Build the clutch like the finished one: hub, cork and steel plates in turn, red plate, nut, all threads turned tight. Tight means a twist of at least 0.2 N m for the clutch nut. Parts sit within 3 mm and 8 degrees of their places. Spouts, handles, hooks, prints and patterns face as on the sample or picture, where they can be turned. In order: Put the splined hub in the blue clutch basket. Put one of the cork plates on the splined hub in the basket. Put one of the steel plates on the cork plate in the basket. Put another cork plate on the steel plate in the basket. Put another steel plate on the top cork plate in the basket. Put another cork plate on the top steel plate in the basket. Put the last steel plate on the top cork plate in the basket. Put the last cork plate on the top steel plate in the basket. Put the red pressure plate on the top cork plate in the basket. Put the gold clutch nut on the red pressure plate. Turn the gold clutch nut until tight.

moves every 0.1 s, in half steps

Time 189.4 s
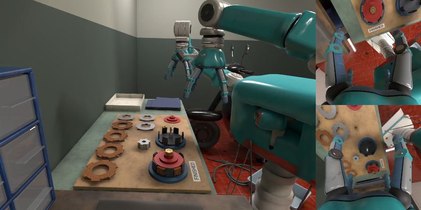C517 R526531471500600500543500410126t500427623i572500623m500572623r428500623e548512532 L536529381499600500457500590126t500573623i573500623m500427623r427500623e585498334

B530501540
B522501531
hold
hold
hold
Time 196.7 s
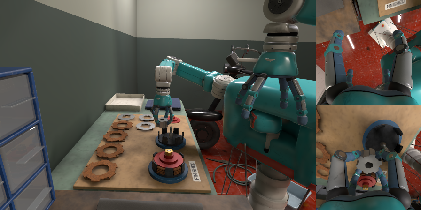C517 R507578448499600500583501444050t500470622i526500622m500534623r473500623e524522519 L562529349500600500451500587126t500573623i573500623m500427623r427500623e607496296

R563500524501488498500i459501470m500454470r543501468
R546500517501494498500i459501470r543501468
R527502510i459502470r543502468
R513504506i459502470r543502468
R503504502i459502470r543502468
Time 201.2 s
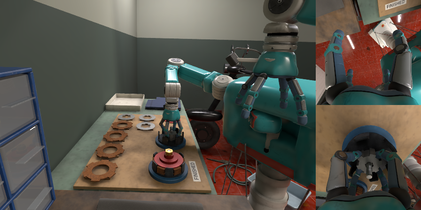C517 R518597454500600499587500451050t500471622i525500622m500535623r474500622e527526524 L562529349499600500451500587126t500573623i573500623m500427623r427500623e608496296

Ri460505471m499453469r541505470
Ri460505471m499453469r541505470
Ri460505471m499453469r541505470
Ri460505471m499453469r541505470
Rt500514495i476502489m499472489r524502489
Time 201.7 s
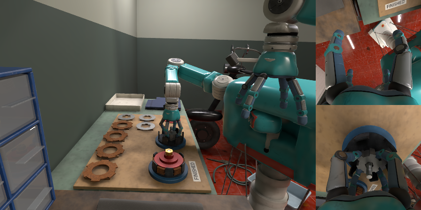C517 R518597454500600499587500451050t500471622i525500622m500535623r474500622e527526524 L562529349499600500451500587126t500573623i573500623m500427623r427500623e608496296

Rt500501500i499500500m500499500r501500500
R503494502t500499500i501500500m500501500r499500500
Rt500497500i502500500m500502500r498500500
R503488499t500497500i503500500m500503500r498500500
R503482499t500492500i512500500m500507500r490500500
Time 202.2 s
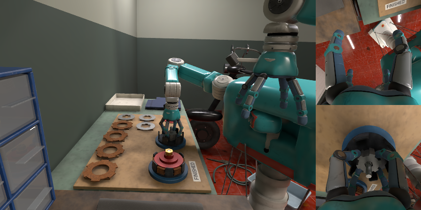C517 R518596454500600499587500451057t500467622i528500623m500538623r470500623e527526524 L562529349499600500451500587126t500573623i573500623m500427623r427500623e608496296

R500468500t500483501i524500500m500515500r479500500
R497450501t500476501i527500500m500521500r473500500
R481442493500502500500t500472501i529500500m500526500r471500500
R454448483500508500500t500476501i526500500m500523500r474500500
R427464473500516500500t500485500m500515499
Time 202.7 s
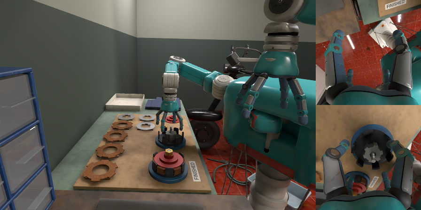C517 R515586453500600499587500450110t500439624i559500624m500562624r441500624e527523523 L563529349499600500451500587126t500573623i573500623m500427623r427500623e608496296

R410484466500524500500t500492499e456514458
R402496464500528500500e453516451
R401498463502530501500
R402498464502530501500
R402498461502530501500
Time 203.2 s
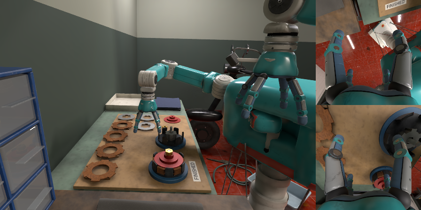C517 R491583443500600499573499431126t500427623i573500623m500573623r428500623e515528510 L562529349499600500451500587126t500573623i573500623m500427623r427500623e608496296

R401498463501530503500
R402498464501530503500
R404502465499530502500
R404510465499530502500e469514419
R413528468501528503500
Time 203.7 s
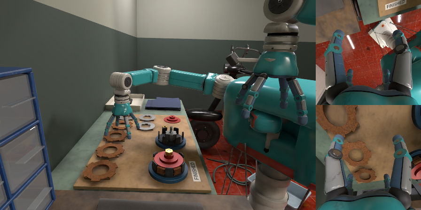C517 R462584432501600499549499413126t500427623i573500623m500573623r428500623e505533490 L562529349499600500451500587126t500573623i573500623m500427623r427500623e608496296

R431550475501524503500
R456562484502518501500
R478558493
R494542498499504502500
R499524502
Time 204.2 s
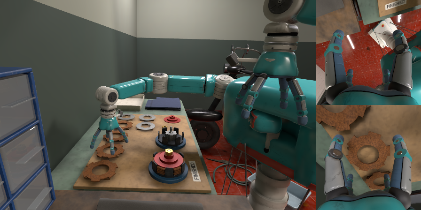C517 R451598428500600500536500407126t500427623i573500623m500573623r428500623e502541478 L562529349499600500451500587126t500573623i573500623m500427623r427500623e608496296

R501510503
hold
hold
hold
hold
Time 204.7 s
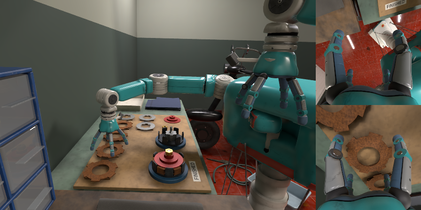C517 R451600428500600500536500407126t500427623i573500623m500573623r428500623e502542479 L562529349499600500451500587126t500573623i573500623m500427623r427500623e608496296

hold
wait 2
Ri501500499r498500499
Ri508500496r492500496
Ri513500493r488500494
Ri516500491r480500488
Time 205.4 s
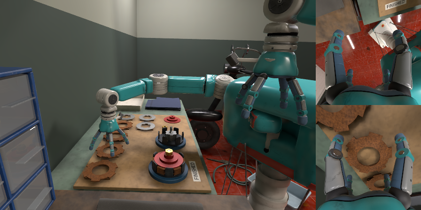C517 R451600428500600500536500407126t500427623i576500622m500573623r424500622e502542479 L562529349499600500451500587126t500573623i573500623m500427623r427500623e608496296

Ri515500491r485500490
Ri512500491r489500492
Ri508500493r494500495
Ri505500496
Rr498500498
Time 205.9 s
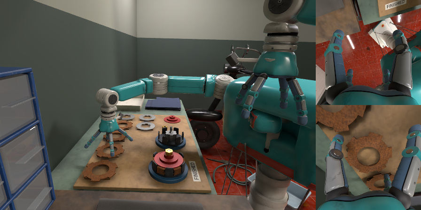C517 R451600428500600500536500407126t500427623i595500609m500573623r405500610e502542479 L562529349499600500451500587126t500573623i573500623m500427623r427500623e608496296

R503502499
R503508499
R503514499
R502516501
R502516501503500499500
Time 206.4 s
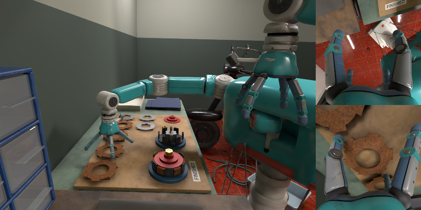C517 R451603428500600500536500407126t500427623i597500608m500573623r404500609e502544479 L562529349499600500451500587126t500573623i573500623m500427623r427500623e608496296

R502512501
R503506499500500500500
hold
hold
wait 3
Rt500509500m500491500
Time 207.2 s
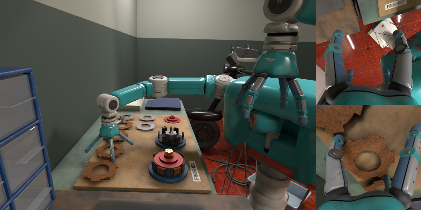C517 R451605428500600501536501407126t500427623i597500608m500573623r404500609e502545478 L562529349499600500451500587126t500573623i573500623m500427623r427500623e608496296

Rt500512500m500488500
Rt500511500m500489500
Rt500503500m500498500
Rt500504502i498500501m500489503r502500502
Rt500512503i496500504m500476504r505500504
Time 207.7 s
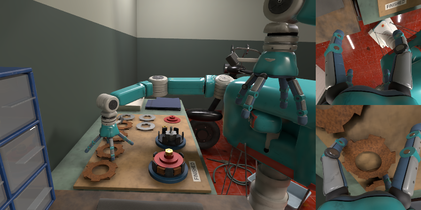C517 R451605428500600501536501407118t500435623i597500608m500567622r404500609e502545478 L562529349499600500451500587126t500573623i573500623m500427623r427500623e608496296

Rt500518503i495500504m500469503
Rt500519503i495500504m500472502r505500504
R502492501t500522502i495500504m500470501r505500504
R502484501i495500504r505500504
R502468501i494500504r506500504
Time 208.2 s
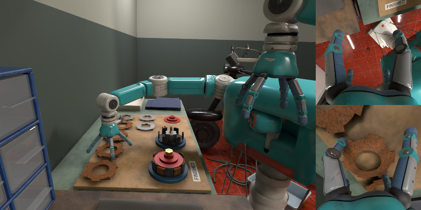C517 R451604428500600501536501407115t500435624i589500614m500563624r411500615e502544478 L562529349499600500451500587126t500573623i573500623m500427623r427500623e608496296

R505450503i494500504r506500504
R517432506500504500500i494500504r506500504e503462518
R536422514500510500500i494500503r506500503e509452539
R557426522500514500500
R576444530500516500500
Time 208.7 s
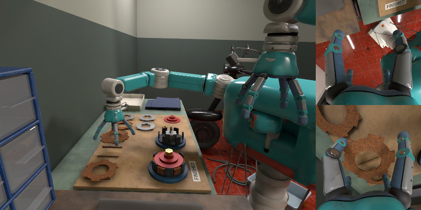C517 R458588431500600501530501405115t500435624i580500620m500563624r420500620e504535486 L562529349499600500451500587126t500573623i573500623m500427623r427500623e608496296

R588462533500516500500i496500502r504500502
R596478535498516499500
R599490537498518499500
R599496537498518499500
R598496536500516500500
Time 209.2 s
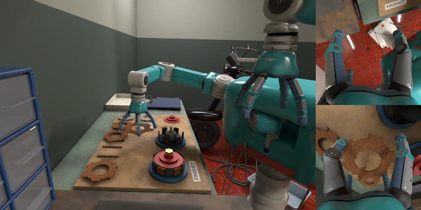C517 R483583440499600500515501401115t500435624i576500622m500564624r424500622e512529506 L562529349500600500451500587126t500573623i573500623m500427623r427500623e608496296

R601496536500516500500
R599496537501516498500e541474550
R599498537499516497500e545470548
R594504534498514499500e545476545
R588512533500508500500e538486536
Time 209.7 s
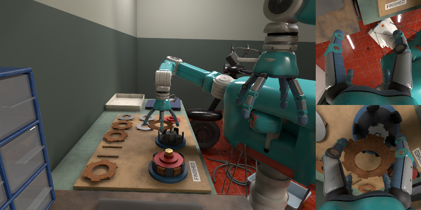C517 R509583450498600500500500400115t500435624i576500622m500564624r424500622e524523520 L562529349500600500451500587126t500573623i573500623m500427623r427500623e608496296

R568524527501504498500
R541532514
R519532507
R506522502
R502510501
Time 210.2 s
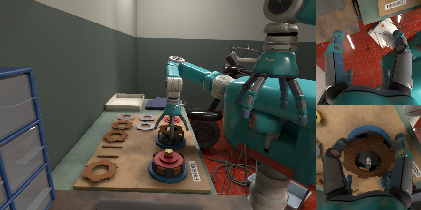C517 R519591454499600501498501400115t500435624i576500622m500564624r424500622e527523523 L562529349499600500451500587126t500573623i573500623m500427623r427500623e608496296

hold
hold
R500498500
hold
hold
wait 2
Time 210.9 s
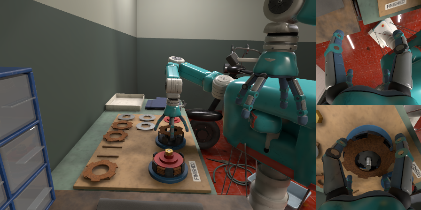C517 R518592454499600501498501400115t500435624i576500622m500564624r424500622e527524523 L562529349499600500451500587126t500573623i573500623m500427623r427500623e608496296

R503500499498500499500
R501504498
R501508498498500499500
R503512499
R502516501
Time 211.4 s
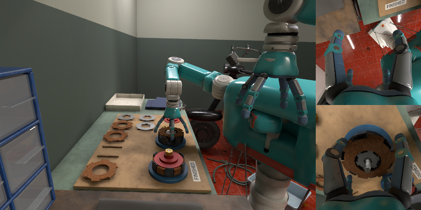C517 R519594453500600500498500400115t500435624i576500622m500564624r424500622e526525523 L562529349499600500451500587126t500573623i573500623m500427623r427500623e608496296

R502520501
R502522501
R502522501
R502516501
R500510500
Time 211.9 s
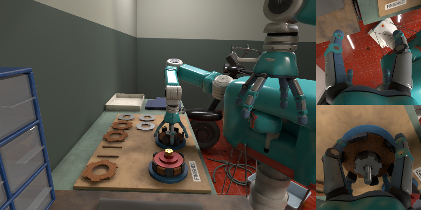C517 R518600453499600500498500400115t500435624i576500622m500564624r423500621e525527522 L562529349499600500451500587126t500573623i573500623m500427623r427500623e608496296

R502504501
hold
hold
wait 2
Rt500510502m500485502
R502496501t500499500m500500501r500500501
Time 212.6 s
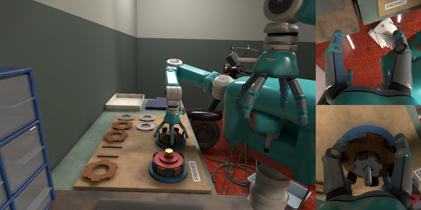C517 R519601453499600500498500400116t500435624i577500622m500564624r422500621e525527522 L562529349499600500451500587126t500573623i573500623m500427623r427500623e608496296

R502494501t500499500m500502500r500500501
R500492500t500498500m500503500r501500500
R500486500t500498500m500502500r503500501
R502476501m500502500r504500501
R502456501t500498500i506500497m500502500r495500497
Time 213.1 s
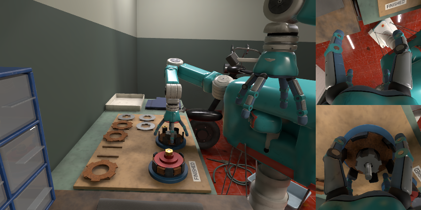C517 R519597453500600500498500400123t500431623i576500622m500568624r424500622e526526523 L562529349499600500451500587126t500573623i573500623m500427623r427500623e608496296

R498438503500502500500i512500493m500502500r488500493
R480432523500508500500i513500492
R463438543500514500500i511500493r489500493
R455460552500524500500i510500493r490500493
R455482552500532500500r492500494
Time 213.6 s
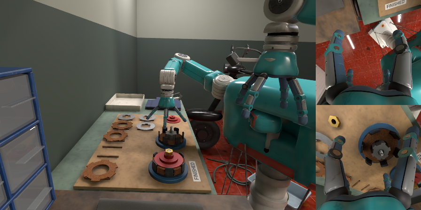C517 R512584461500600500488500401126t500430623i592500612m500570624r409500613e535519528 L563529349499600500451500587126t500573623i573500623m500427623r427500623e608496296

R458494551500536500500i504500496
R460498548500536500500
R462498545500536500500i503500497r499500499
R462498545502536501500i502500498
R464498546502536501500i502500498
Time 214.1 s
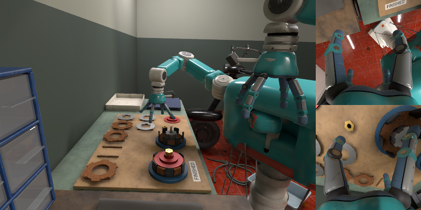C517 R500583474500600500453500412126t500430624i593500611m500570624r405500610e541517532 L562529349499600500451500587126t500573623i573500623m500427623r427500623e608496296

R464498546500536500500r499500499
R462498545500536500500r498500498
R462498545500536500500i502500498
R463498543500534500500i502500498
R465498544500534500500i502500498
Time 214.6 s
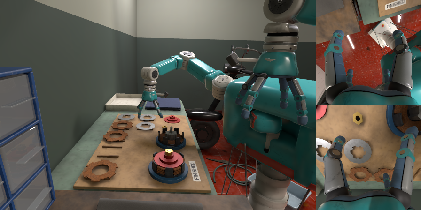C517 R491583485500600500429500429126t500430624i591500613m500570624r405500610e543517533 L562529349499600500451500587126t500573623i573500623m500427623r427500623e608496296

R464498546502536501500i502500498
R464498546502536501500
R462498545500536500500i504500497
R462498545500536500500
R463498543500536500500i504500497
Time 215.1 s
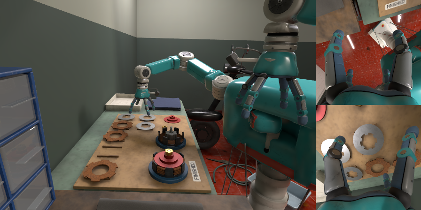C517 R481583497500600500410500457126t500430624i592500612m500570624r405500610e542517533 L562529349499600500451500587126t500573623i573500623m500427623r427500623e608496296

R463498543502536501500i503500497
R463498543502536501500i503500497
R465498544500534500500i503500497
R464498546500534500500i502500498
R461496546502536501500
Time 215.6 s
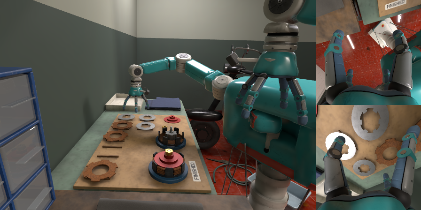C517 R470583510500600500400500492126t500430624i593500612m500570624r405500610e538520531 L562529349499600500451500587126t500573623i573500623m500427623r427500623e608496296

R462498545502536501500
R464498546499536502500i502500498
R465500544499536502500i502500498
R465502544502536501500i502500498
R463510543502536501500e468514480
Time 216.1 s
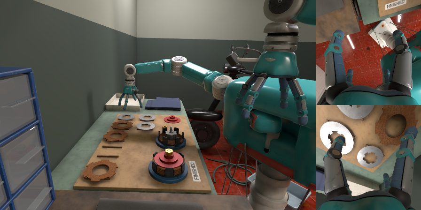C517 R460584521500600500403500526126t500430624i591500613m500570624r405500610e532524528 L563529349499600500451500587126t500573623i573500623m500427623r427500623e608496296

R463520543500534500500
R466538538500532500500
R473558535502528501500
R482560524502516501500
R492550512500508500500
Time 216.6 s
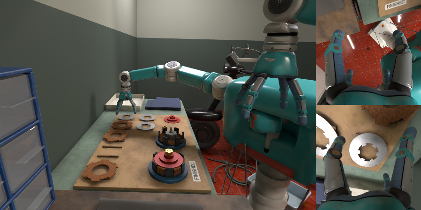C517 R452597530500600500412500547126t500430624i590500614m500570624r405500610e524532522 L562529349499600500451500587126t500573623i573500623m500427623r427500623e608496296

R500534504
R502518501
hold
R501500498
R500498500
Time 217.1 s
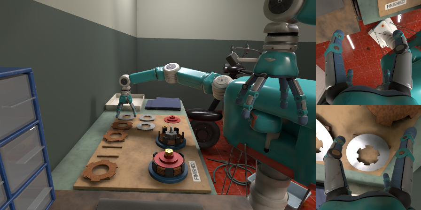C517 R452601530500600500412500548126t500430624i590500614m500570624r405500610e523534521 L562529349499600500451500587126t500573623i573500623m500427623r427500623e608496296

hold
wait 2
R503502499t500505500i506500495m500496500r499500499
R503508495
R503514495m500497499
R502516497t500501500m500499500
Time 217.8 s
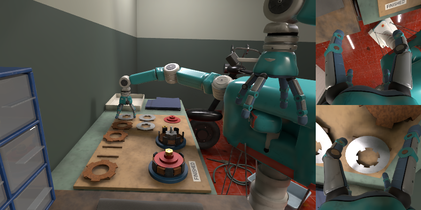C517 R452603529500600500412500548117t500435624i595500610m500566624r406500610e523535522 L562529349499600500451500587126t500573623i573500623m500427623r427500623e608496296

R503512499t500502500i499500500m500496501r501500500
R502508501t500499500i501500499m500498500r498500498
Rt500502501i499500501m500494501r499500499
Rt500501500i502500499m500499500r496500497
Rt500500499m500502499r498500498
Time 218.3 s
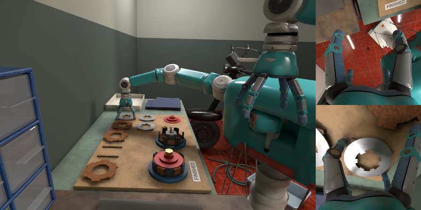C517 R453605529500600500412500548113t500436624i596500609m500562624r407500612e522536521 L562529349499600500451500587126t500573623i573500623m500427623r427500623e608496296

Rr497500497
Ri501500499r498500498
hold
Ri502500498
hold
Rt500506500m500496500
Rm500495500
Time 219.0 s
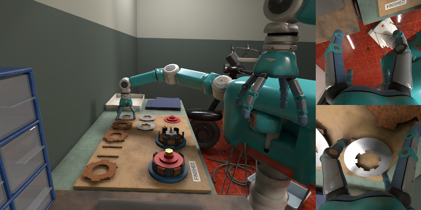C517 R452605529500600500412500548111t500438623i595500610m500563623r404500609e522536521 L562529349499600500451500587126t500573623i573500623m500427623r427500623e608496296

Rm500495500
Rm500495500
Rt500502500m500495500
Rm500495500
Rt500499500m500498500
Rt500502501i500500499m500494501r502500502
Ri498500501r505500504
Rt500505501i498500502m500493501
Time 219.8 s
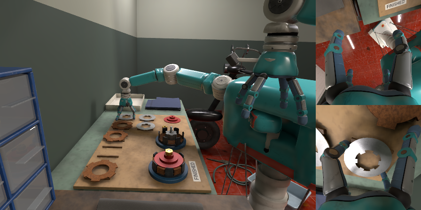C517 R452605529500600500412500548102t500441623i593500612m500556623r405500610e522536521 L562529349499600500451500587126t500573623i573500623m500427623r427500623e608496296

Ri499500501r505500504
R500492500m500495500r505500504
R500482500
R503464499
R507446497
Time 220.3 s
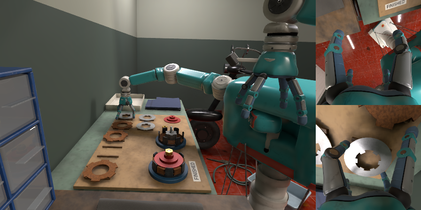C517 R452602529500600500412500548102t500441623i591500613m500556623r412500615e523534522 L562529349500600500451500587126t500573623i573500623m500427623r427500623e608496296

R517428485498494499500
R529418466498486499500
R546428446500478500500
R560446432500472500500
R568468423500470500500
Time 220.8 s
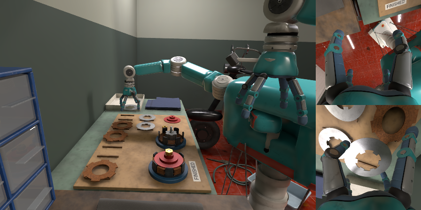C517 R462585518500600500406500535102t500441623i591500613m500556623r413500616e533524528 L563529349500600500451500587126t500573623i573500623m500427623r427500623e608496296

R573482419500468500500
R575492415500468500500
R577496414498468499500
R575498413498468499500
R574498414499468497500
